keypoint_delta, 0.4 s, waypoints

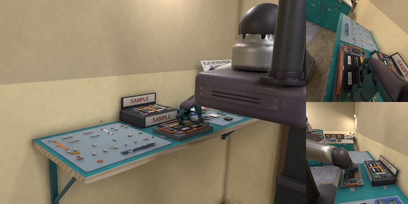R 163 338 1112, 1 100 0, -97 0 -25, 26, tips 17 18 106, 16 76 107, 6 44 75, -10 40 66, -21 39 60. Base. Camera 355, 1 21 98, 100 -3 0

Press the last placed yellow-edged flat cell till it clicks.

R501480500503501504495500496t500499501i500501503m500500500r500500500l500500500 B500500500
